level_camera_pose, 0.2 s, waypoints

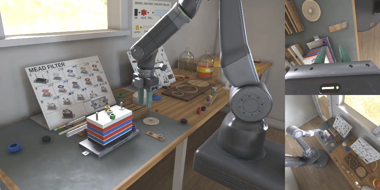R 19 363 848, 0 100 0, 63 0 -77, 38. Base. Camera 522, 1 36 93, 100 -3 0
R505591462500600500563500423038 B500500500

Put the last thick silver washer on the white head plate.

R520612459500600500565500424038
